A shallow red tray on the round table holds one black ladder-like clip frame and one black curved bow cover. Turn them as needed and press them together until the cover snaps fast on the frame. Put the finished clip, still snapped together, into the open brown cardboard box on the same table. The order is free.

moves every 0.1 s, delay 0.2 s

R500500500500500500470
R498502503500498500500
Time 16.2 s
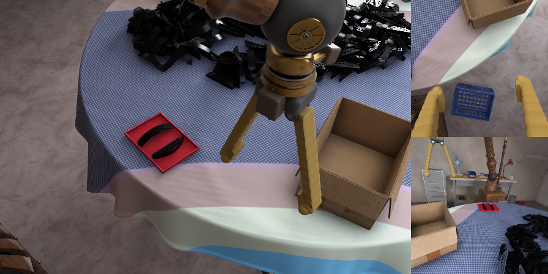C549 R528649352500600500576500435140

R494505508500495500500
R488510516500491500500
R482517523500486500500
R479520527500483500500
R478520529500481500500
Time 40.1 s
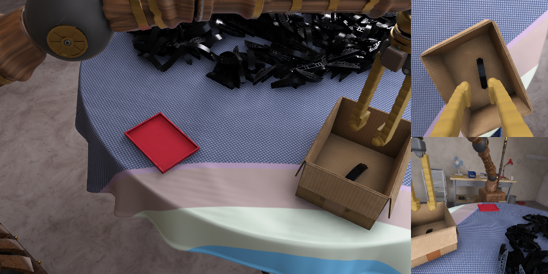C549 R589667397500600499566499425034

hold
hold
hold
hold
hold
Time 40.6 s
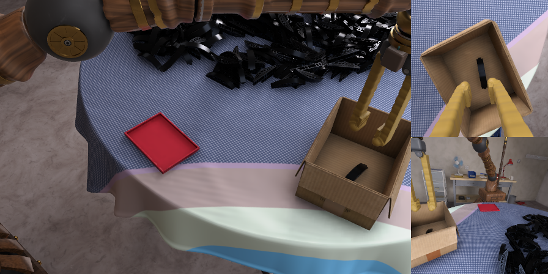C549 R589667397500600499566499425034

done
